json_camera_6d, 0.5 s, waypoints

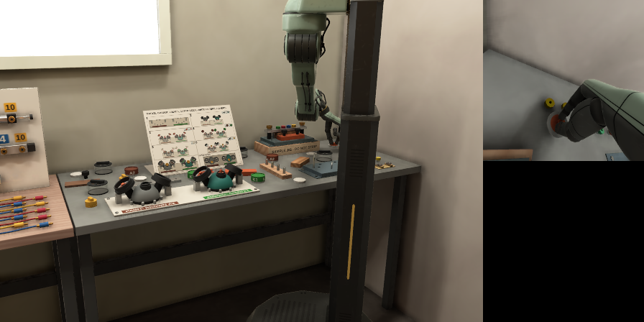R 477 -102 2260, 0 96 27, 100 -1 5, 0, tips 19 42 149, 21 69 151, 8 52 80, -13 49 71. Base. Camera 568, 0 -96 -27
{"arm": {"position": [0.477, -0.102, 2.260], "rotation": [-0.047, -0.274, 0.960, 0.999, -0.011, 0.046], "gripper": 0.000, "thumb": [0.019, 0.042, 0.149], "index": [0.021, 0.069, 0.151], "middle": [0.008, 0.052, 0.080], "ring": [-0.013, 0.049, 0.071]}, "base": [0.000, 0.000, 0.000]}

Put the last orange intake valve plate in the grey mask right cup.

{"arm": {"position": [0.467, -0.106, 2.252], "rotation": [-0.047, -0.273, 0.961, 0.999, -0.011, 0.046], "gripper": 0.000, "thumb": [0.020, 0.050, 0.147], "index": [0.023, 0.062, 0.149], "middle": [0.008, 0.053, 0.079], "ring": [-0.013, 0.050, 0.071]}, "base": [0.000, 0.000, 0.000]}
